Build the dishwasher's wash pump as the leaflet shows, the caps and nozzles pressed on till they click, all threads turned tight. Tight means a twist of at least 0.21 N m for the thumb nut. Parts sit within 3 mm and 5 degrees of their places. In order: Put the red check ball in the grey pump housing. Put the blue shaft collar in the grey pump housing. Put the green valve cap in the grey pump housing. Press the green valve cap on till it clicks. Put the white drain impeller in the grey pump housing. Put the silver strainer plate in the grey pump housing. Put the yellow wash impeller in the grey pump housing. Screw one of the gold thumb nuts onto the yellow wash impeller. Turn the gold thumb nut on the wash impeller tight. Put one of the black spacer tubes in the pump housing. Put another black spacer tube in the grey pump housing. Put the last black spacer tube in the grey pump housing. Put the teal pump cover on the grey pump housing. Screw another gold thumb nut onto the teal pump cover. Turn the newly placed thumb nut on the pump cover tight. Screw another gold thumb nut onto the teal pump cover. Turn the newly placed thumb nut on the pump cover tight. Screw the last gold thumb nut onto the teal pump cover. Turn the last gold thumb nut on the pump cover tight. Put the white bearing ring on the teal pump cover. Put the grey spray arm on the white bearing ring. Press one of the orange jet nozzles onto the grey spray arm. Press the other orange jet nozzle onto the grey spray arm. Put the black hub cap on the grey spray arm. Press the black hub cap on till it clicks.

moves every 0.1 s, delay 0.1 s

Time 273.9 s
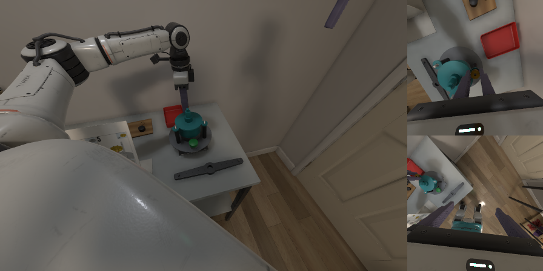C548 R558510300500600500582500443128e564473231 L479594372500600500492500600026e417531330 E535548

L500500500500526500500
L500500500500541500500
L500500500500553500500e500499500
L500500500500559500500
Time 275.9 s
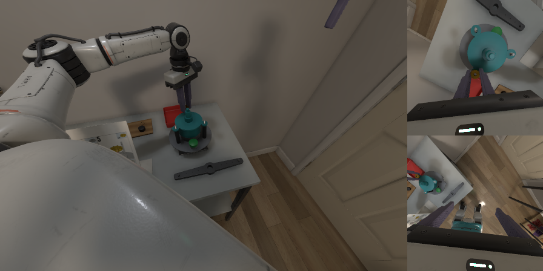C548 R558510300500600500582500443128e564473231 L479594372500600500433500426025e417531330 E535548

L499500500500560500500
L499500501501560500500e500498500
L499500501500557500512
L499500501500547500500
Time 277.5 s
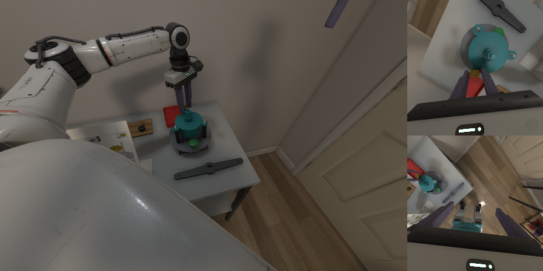C548 R558510300500600500582500443128e564473231 L479594372500600500455500411037e417532330 E535548

L500501500500441500500e499497499
L500500500500440500500
L500499500500440500500
L500500500500440500500
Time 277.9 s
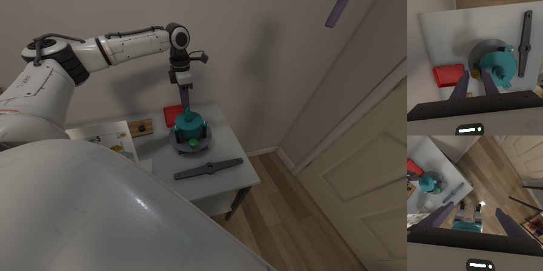C548 R558510300500600500582500443128e564473231 L479594372500600500542500409037e417531330 E535548

L500500500500440500500e500499500
L500500500500440500500
L500500500500440500500
L500500500500440499500e500497500
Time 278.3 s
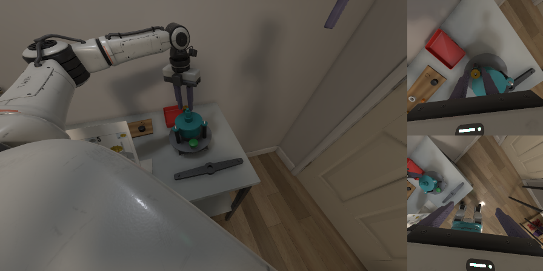C548 R558510300500600500582500443128e565473231 L479594372500600500597500477037e417531330 E535548

L500500500500441499500
L500500500500441500500
L500501499499440500500
L500500500500440500500
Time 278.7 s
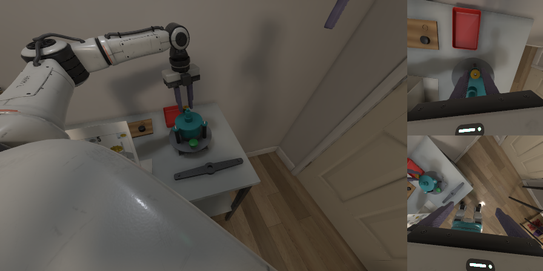C548 R558510300500600500582500443128e565473231 L479594372500600500579500561037e417531330 E535548

L500500500500442500477e499496499
L500500500500453500500
L500499500500466500500
L500500500500482500500
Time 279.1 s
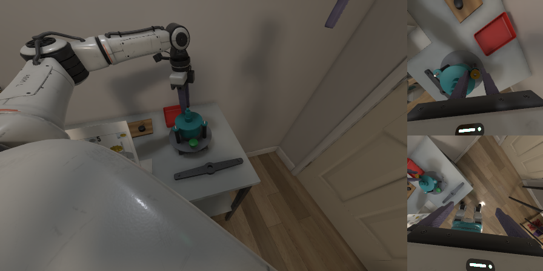C548 R558510300500600500582500443128e564473231 L479594372500600500509500600037e417530330 E535548

hold
hold
hold
hold
L500500500500512500500
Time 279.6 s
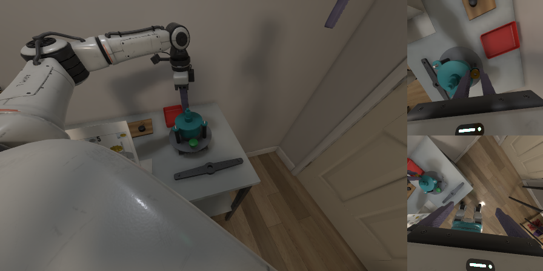C548 R558510300500600500582500443128e564473231 L479594372500600500493500600027e417530330 E535548

L500500500500527500500
L500500500500542500500
L500500500500553500500
L500500500500559500500e500500500
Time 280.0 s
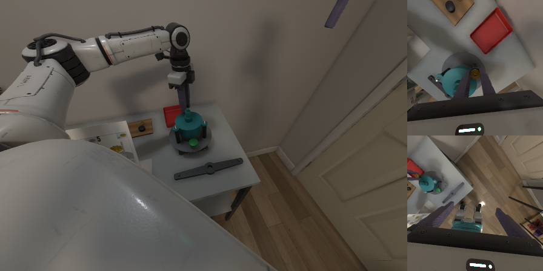C548 R558510300500600500582500443128e564473231 L479594372500600500539500592027e417531330 E535548

L500500500500560500500
L500500500500560500500
L500500500500560500500e500500500
L499500500500560500500
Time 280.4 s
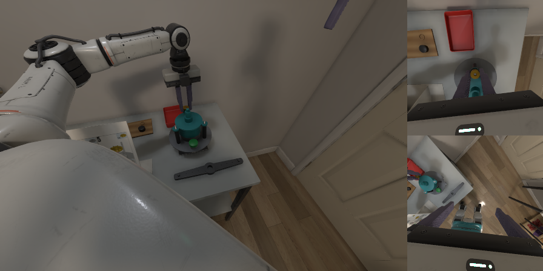C548 R558511300500600500582500443128e564473231 L479594372500600500596500526027e417532330 E535548

L499500500500560500500
L499500500500560500500e500500500
L499500500500559500500
L499500500500559500500
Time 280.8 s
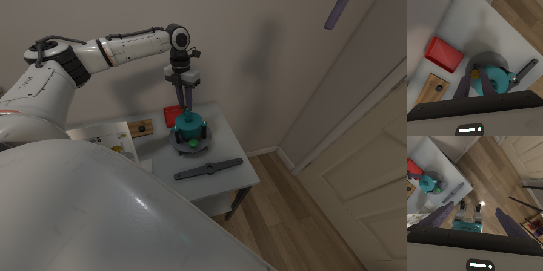C548 R558511300500600500582500443128e565473231 L479594372500600500581500441027e417532330 E535548

L499500500500560500500e500500500
L499500500500560500500
L499500500500560500500
L499500500500560500500e500499500
